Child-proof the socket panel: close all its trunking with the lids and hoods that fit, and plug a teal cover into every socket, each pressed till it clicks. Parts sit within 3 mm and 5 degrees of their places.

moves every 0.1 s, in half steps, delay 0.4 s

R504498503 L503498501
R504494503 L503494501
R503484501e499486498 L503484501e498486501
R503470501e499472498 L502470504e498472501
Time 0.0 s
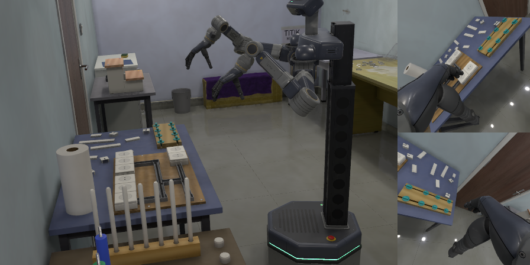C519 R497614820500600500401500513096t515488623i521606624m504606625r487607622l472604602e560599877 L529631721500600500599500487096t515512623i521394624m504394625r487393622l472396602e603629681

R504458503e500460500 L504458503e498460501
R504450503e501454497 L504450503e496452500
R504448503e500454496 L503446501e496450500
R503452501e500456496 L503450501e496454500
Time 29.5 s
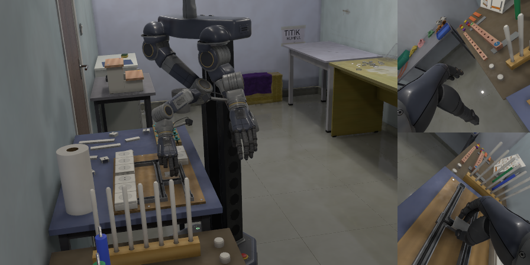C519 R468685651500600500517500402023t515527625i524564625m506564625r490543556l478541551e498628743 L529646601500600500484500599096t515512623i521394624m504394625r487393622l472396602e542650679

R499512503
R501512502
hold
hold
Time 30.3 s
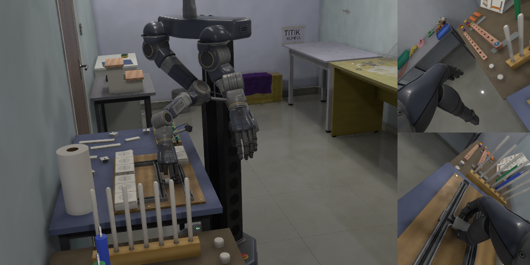C519 R468691650500600500518500402023t515527625i524564625m506564625r490543556l478541551e495629743 L529646601500600500484500599096t515512623i521394624m504394625r487393622l472396602e542650679

R500500504t500498500i500502500m500502500
Rt500497500i500503500m500503500
R501496502t500496500i500504500m500504500
R501488502t500497500i500505500m500505500r500498504l500500503
R501480502t500499500i500503500r500499503l500499503
R502482504r500498507l501498506
R500486504t500501500r500499504l500499503
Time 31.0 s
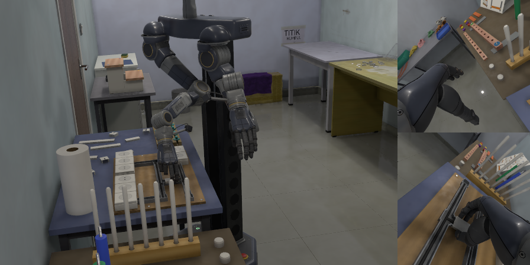C519 R468691650500600501518500402029t515523625i524567625m506567625r490543556l478541551e495629743 L529646601500600500484500599096t515512623i521394624m504394625r487393622l472396602e542650679

R492490517
R487494528r500500502l500500502
R486500531r500500502
R489504523r500500502
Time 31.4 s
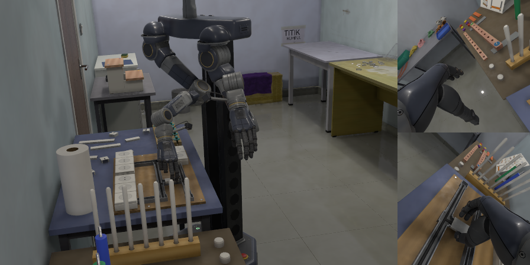C519 R468688650500600501518500402035t515522625i524571625m506571625r490541560l478540554e496629743 L529646601500600500484500599096t515512623i521394624m504394625r487393622l472396602e542650679

R493514514r500500502l500500502
R499522507r500500502
R502524504l501500501
R500530504m500501501
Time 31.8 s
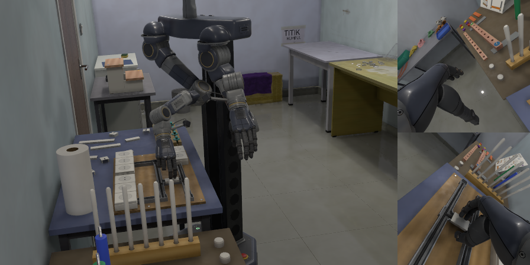C519 R466687655500600500518500402034t515522625i524571625m506572625r490541564l478540558e497630746 L529646602500600500484500599096t515512623i521394624m504394625r487393622l472396602e542650679

R501534506i500503502
R500534509i500504502m500503502
R500534509i500506503m501504503
Rm501505503
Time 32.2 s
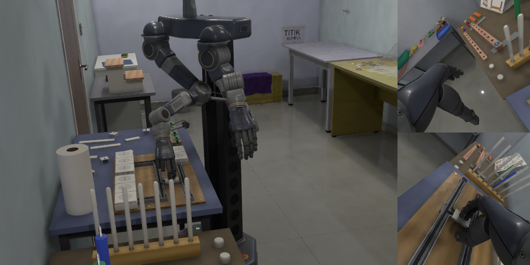C519 R465689655501600498518498402032t515522625i524569624m506569624r490541566l479540559e496632747 L529645602500600500484500599096t515512623i521394624m504394625r487393622l472396602e542649679

Ri501508503m501506503
R499536512i501509503m501507503
R499534512t500499500i501512503m501510503
R498524510i501513503m501510503
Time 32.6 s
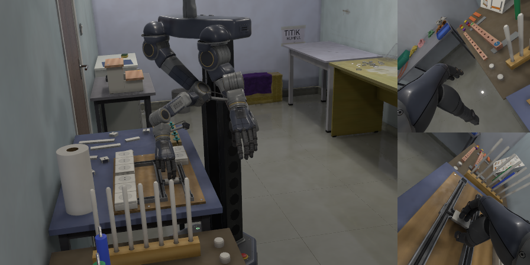C519 R466689655501600496518496402030t515522625i523566624m506567624r490541566l479540559e496632747 L530646602500600500484500599096t515512623i521394624m504394625r487393622l472396602e542650679

R500512509i501513502m501511503
R500502504t500499500i501513502
R501488502i501512501
R503472501
R498458505i500496499m500498499
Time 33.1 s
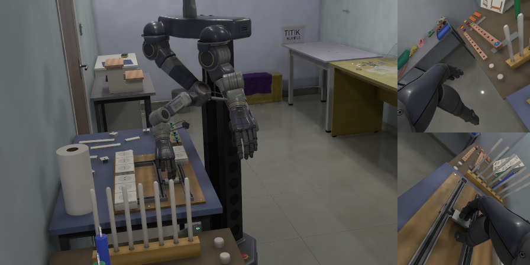C519 R465689656501600497518497402034t515522625i523570626m506571625r490541566l479540559e496632747 L530645602500600500484500599096t515512623i521394624m504394625r487393622l472396602e542650679

R481456531500496500500i499492499m499495499
R463460557500494500500i499492499m499494498
R450474572500492500500
R443490582500490500500
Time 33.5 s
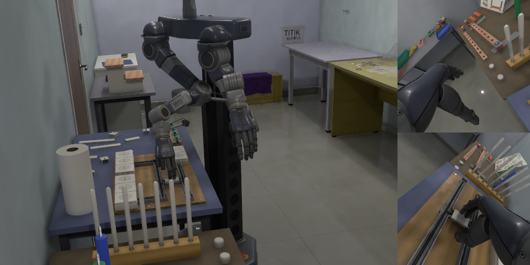C519 R466686656501600500518500402044t515521625i524582627m507579627r490541566l479540559e497630746 L530646601500600500484500599096t515512623i521394624m504394625r487393622l472396602e543650679

R440498585500490500500
R442500584500492500500e480526523
R442500584502492499500e479524516
R442500584502490499500e474526514
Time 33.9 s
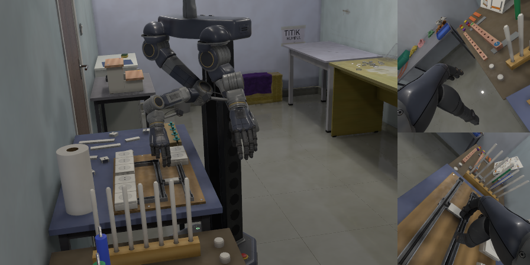C519 R457678668500600500523500403038t515521625i523573626m506573625r490541566l479540559e496634752 L529645602500600500484500599096t515512623i521394624m504394625r487393622l472396602e542649679

R442502584500490500500e468526513
R440502585500490500500e467526511
R440500585502490499500e461526507
R442500584502492499500e459526506
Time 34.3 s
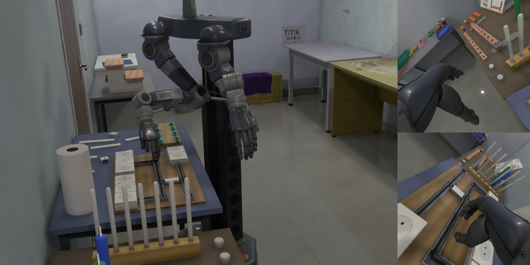C519 R444678686500600500530500405037t515521625i523573626m506573625r490541566l479540559e492640757 L529646602500600500484500599096t515512623i521394624m504394625r487393622l472396602e542649679

R442500584502492499500e454528506
R442500584500490500500e447528509
R442500584501490502500e441528514
R445502581503492501500e439528522
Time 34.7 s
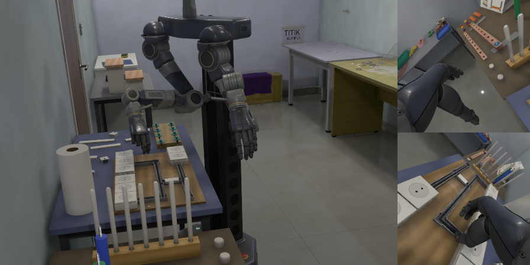C519 R432678705500600500537500407037t515521625i523573626m506573625r490541566l479540559e484645759 L529645602500600500484500599096t515512623i521394624m504394625r487393622l472396602e542649679

R453502566502494499500e447522523
R466500551500494500500e456518529
R473502546500494500500e459518550
R476502542e458516561
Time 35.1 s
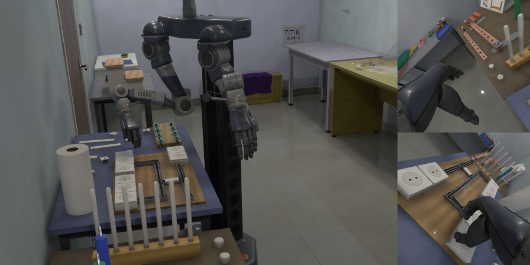C519 R419678723500600500543500410037t515521625i523573626m506573625r490541566l479540559e472652762 L529646601500600500484500599096t515512623i521394624m504394625r487393622l472396602e542650679

R479502530500498500500e468508546
R486504518500498500500e482502524
R491504513500498500500e491502513
R493504514e492502511
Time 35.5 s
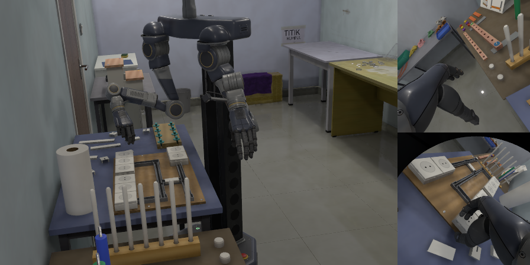C519 R412678734500600500547500412037t515521625i523573626m506573625r490541566l479540559e463655772 L529646601500600500484500599096t515512623i521394624m504394625r487393622l472396602e543650679

R494506516500498500500e493502512
R492506515e492500511
R491504513e491500509
R492504515500498500500e492500511
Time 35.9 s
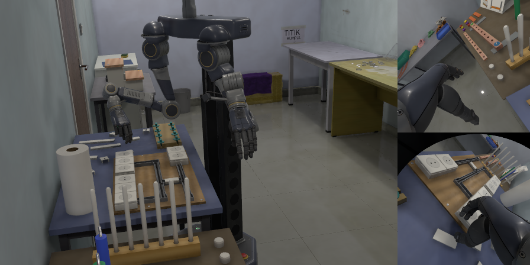C519 R409679738500600500548500412037t515521625i523573626m506573625r490541566l479540559e460656776 L529646602500600500484500599096t515512623i521394624m504394625r487393622l472396602e542650679

R494506516e492500511
R493506514e493500510
R492510511e495500509
R494520507
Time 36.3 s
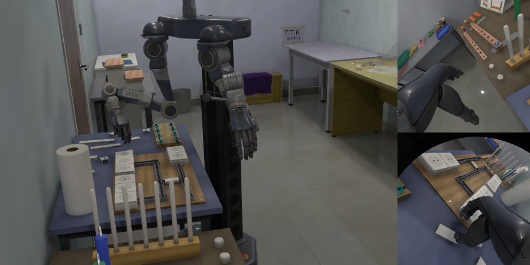C519 R407680741500600500549500413037t515521625i523573626m506573625r490541566l479540559e458656778 L529646602500600500484500599096t515512623i521394624m504394625r487393622l472396602e542649679

R499520507
R500510504
hold
hold
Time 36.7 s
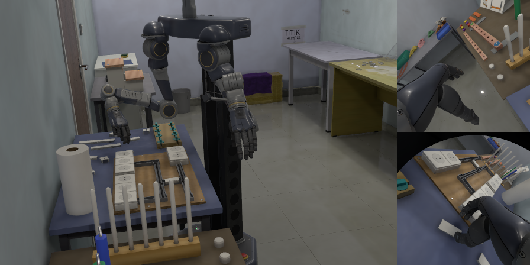C519 R405682743500600500550500413037t515521625i523573626m506573625r490541566l479540559e457656780 L529646602500600500484500599096t515512623i521394624m504394625r487393622l472396602e542649679

R501502502
R501518502500498500500
R504534503
R503544501
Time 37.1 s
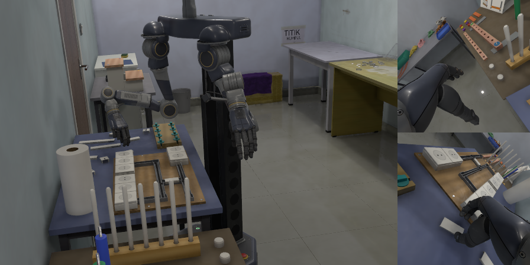C519 R405684743500600500550500413037t515521625i523573626m506573625r490541566l479540559e458656780 L529646602500600500484500599096t515512623i521394624m504394625r487393622l472396602e542649679

R501546502
R501536502
R501522502
hold
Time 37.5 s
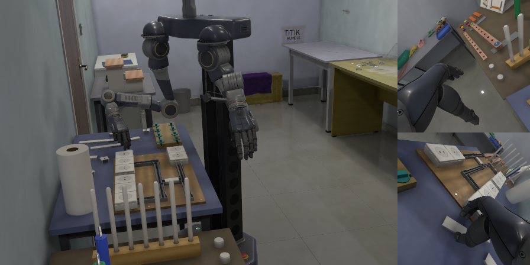C519 R405691743500600500551500414037t515521625i523573626m506573625r490541566l479540559e459656781 L529646602500600500484500599096t515512623i521394624m504394625r487393622l472396602e542649679

hold
Ri500499500
hold
Rt500504500i500495500m500496500
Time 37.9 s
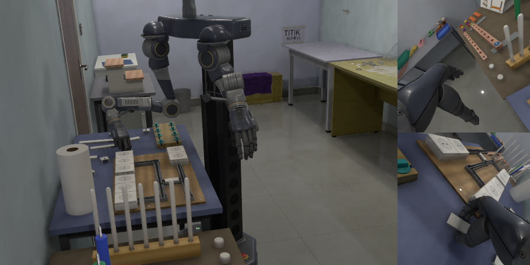C519 R405696743500600500551500414038t515521625i523573626m506573625r490541566l479540559e460655782 L529646602500600500484500599096t515512623i521394624m504394625r487393622l472396602e542649679

Rt500505500i500494500m500495500
Rt500506500i500494500m500495500
Rt500506500i500493500m500495500
R499504503t500506500i500493500m500495500
Rt500506499i500493499m500495500
Rt500505499i500496499m500499500
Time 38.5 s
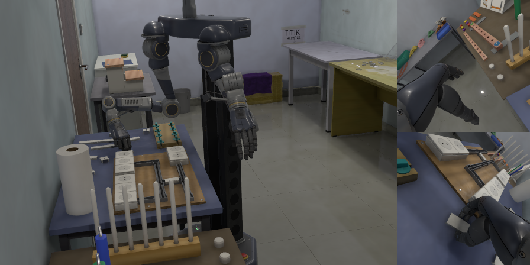C519 R405696743500600500551500414031t515523625i524569626m506569625r490541566l479540559e460655782 L529646602500600500484500599096t515512623i521394624m504394625r487393622l472396602e542649679

Rt501512497i499494498m500497498r500500498l500500499
Rt501518495i499492497m500494497r500500497l500500497
Rt502520494i498491497m500492497
Ri498490497r500500497
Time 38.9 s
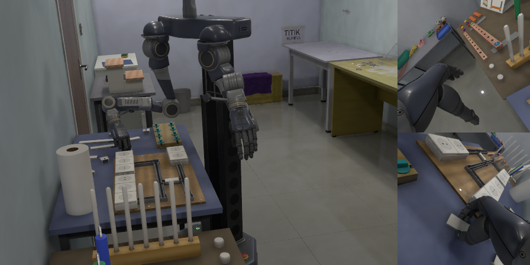C519 R405696743500600500551500414025t515525625i524564626m506565626r490541566l479540559e460655782 L529646602500600500484500599096t515512623i521394624m504394625r487393622l472396602e542649679

Rr500500497l501501498
Rl501501498
Rr500500497l500501498
hold
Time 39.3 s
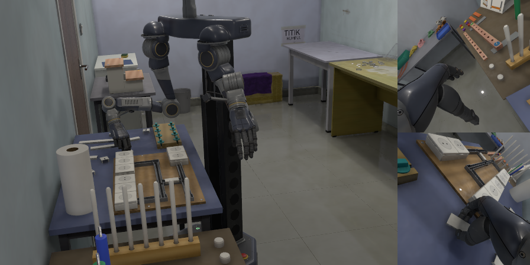C519 R405696743500600500551500414023t515527624i524565626m507565625r490540563l479540556e460655782 L529646602500600500484500599096t515512623i521394624m504394625r487393622l472396602e542649679

R501500502m499492497r500501497l500500498
R501486502
R501464502t502518495r499501498l500501498
R505438496
R510426484500504500500
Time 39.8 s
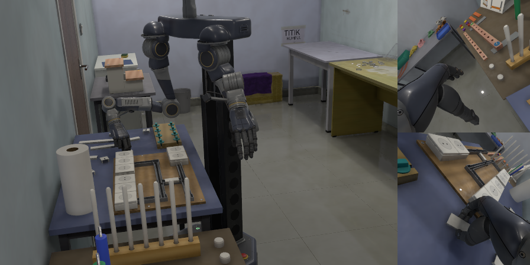C519 R405696743500600500551500414023t515527624i523565626m506565625r490541559l479541554e460655782 L529646602500600500484500599096t515512623i521394624m504394625r487393622l472396602e542649679

R526436461500510500500r500501499l500500499
R542454439500514500500
R549476426500518500500
R552490423500520500500
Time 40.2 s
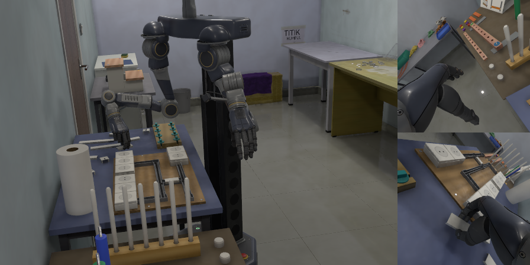C519 R406686742500600500550500414023t515527624i523565626m506565625r490541557l478542552e459656781 L529646602500600500484500599096t515512623i521394624m504394625r487393622l472396602e542649679

R553498420497520499500
R553500420497520499500
R553500420498520501500
R551502421498518501500
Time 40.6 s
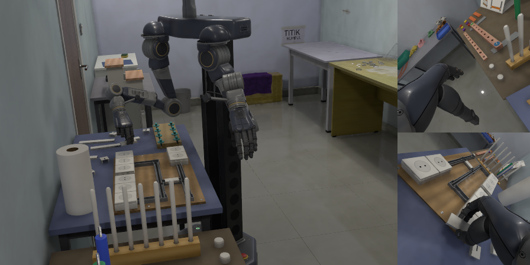C519 R416678726500600501538501408023t515527624i523565626m506565625r490542556l478542551e461655786 L529646602500600500484500599096t515512623i521394624m504394625r487393622l472396602e542649679

R547512430498516501500
R537524443500514500500
R522528466500510500500
R507526488
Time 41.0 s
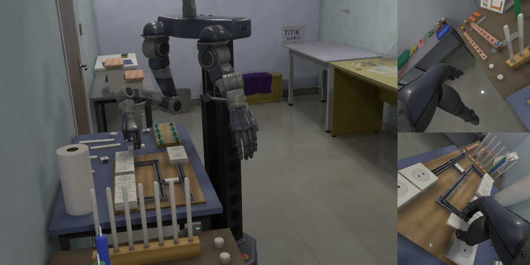C519 R427678708500600501525501403023t515527624i523565626m506565625r490542556l478542551e459655789 L529646602500600500484500599096t515512623i521394624m504394625r487393622l472396602e542649679

R503518501
hold
hold
hold
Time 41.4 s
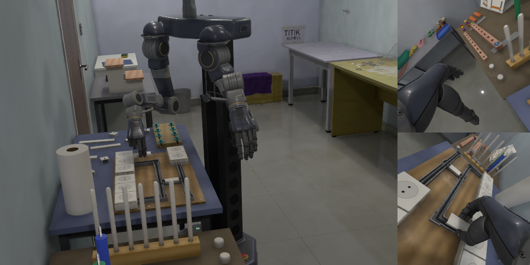C519 R433683699500600501517501402023t515527624i523565626m506565625r490542556l478542551e457655789 L529646601500600500484500599096t515512623i521394624m504394625r487393622l472396602e542649679

R497504504498500501500
R497510504496500502500
R498518505
R500522504
R501518502
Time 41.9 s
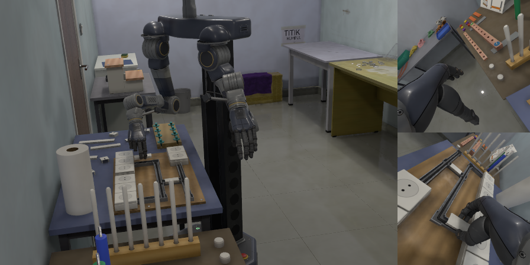C519 R433684699500600501518501402023t515527624i523565626m506565625r490542556l478542551e458655790 L529646601500600500484500599096t515512623i521394624m504394625r487393622l472396602e542649679

R501514502
R501512502
R499512503
R499508503
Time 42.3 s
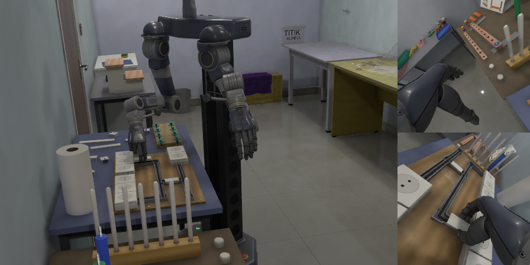C519 R432688700499600499517500402023t515527624i523565626m506565625r490542556l478542551e459654792 L529646602500600500484500599096t515512623i521394624m504394625r487393622l472396602e542649679

hold
hold
R502502504t500509498i500495499m500496498
Rt500499500i500499500m500499500
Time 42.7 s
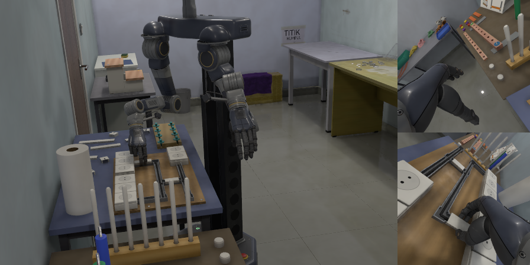C519 R432691699499600499518499402023t515527624i523565626m506565625r490542556l478542551e459654792 L529646601500600500484500599096t515512623i521394624m504394625r487393622l472396602e542649679

Rt500498500i500502500m500502500
Rt500497500i500503500m500503500
R500500504t500497500i500504500m500504500
R499496503t500497500i500504500m500504500
R501488502i500504500r500499502l500499501
R501482502t500499500i500502500r500500504l500499504
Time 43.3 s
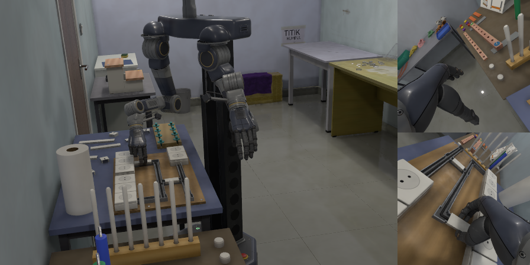C519 R432691699499600499517499402027t515525624i523567626m506567625r490542556l478542551e459654792 L529646601500600500484500599096t515512623i521394624m504394625r487393622l472396602e542649679

R501482502r500499503l500499503
R500486504r500499506l501499505
R497490517
R492494530t500501500r500499505l500500503
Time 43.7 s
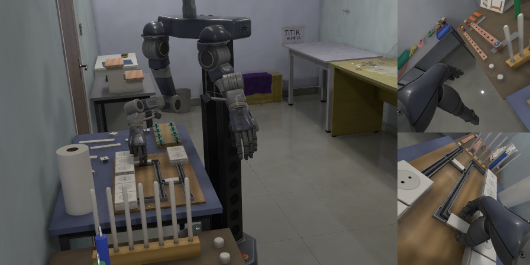C519 R432690700499600499517500402034t515522624i524571626m506571625r490542557l478541552e459654792 L529646601500600500484500599096t515512623i521394624m504394625r487393622l472396602e542649679

R492500530r500500502l500500502
R495504522r500500502
R498514514
R499520507l501500501
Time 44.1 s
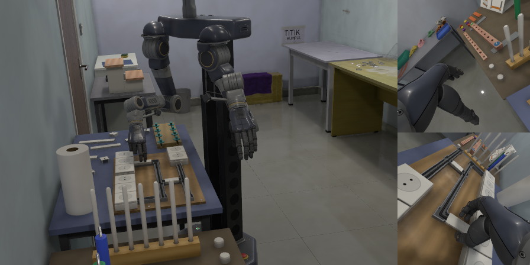C519 R432687703499600499517499402034t515522624i524571626m506571625r490540564l478540557e461654793 L529646601500600500484500599096t515512623i521394624m504394625r487393622l472396602e542649679

R499520503
R500526504502500499500i500501500l501499501
R499530507
R499530507m501502501
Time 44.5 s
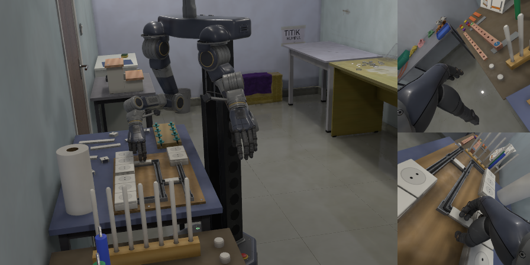C519 R431688705499600499518499402033t515523624i524571626m506571625r490540566l478540559e463653795 L529646602500600500484500599096t515512623i521394624m504394625r487393622l472396602e542649679

Ri500504501
Ri500504502
R500528509m501503502
Ri500505502m501504502
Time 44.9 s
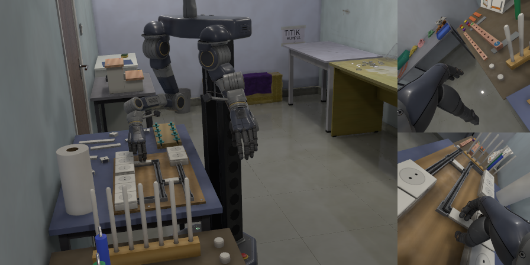C519 R431689705500600496517496402032t515523624i523569624m506570624r490540566l479539560e463653795 L530646602500600500484500599096t515512623i521394624m504394625r487393622l472396602e542649680

R500526509t500498500i500507502m501506502
R500518509i500508502
R499510507i500509502m500506502
R500498504m500505502
R502488504
R501478502m500503501
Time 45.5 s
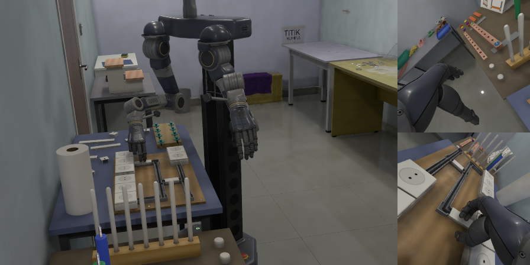C519 R431689705500600495517496402032t515522624i524569624m506570624r490540566l479539560e463653796 L530646602500600500484500599096t515512623i521394624m504394625r487393622l472396602e542649680

R501470502i500497499m500498499
R501464502i500495499m500497499
R501460502
R500466500
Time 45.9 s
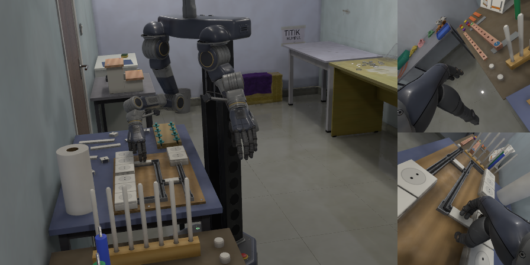C519 R431688706500600498517498402041t515521624i524577626m507576627r490540566l479539560e463653795 L529646602500600500484500599096t515512623i521394624m504394625r487393622l472396602e542650679

R501478502
R499490503
hold
hold
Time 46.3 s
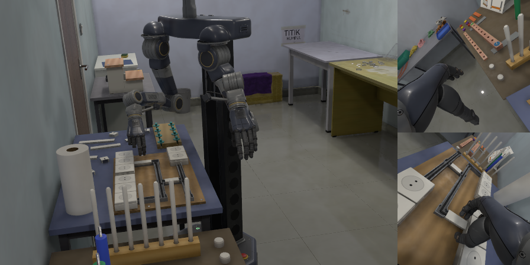C519 R431680706500600499517499402038t515521624i524574625m507574626r490540566l479539560e461654793 L529645602500600500484500599096t515512623i521394624m504394625r487393622l472396602e542649679

hold
R501500502 B500503503
B499513512
B498526525
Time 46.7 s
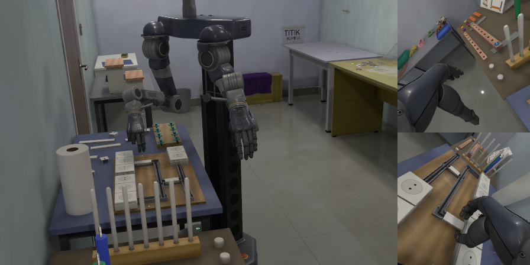C519 R431677706500600499518499402038t515521624i524573625m507573626r490540566l479539560e460654792 L529646601500600500484500599096t515512623i521394624m504394625r487393622l472396602e542649679

B496539537
B495548545
B494552549
B494552550
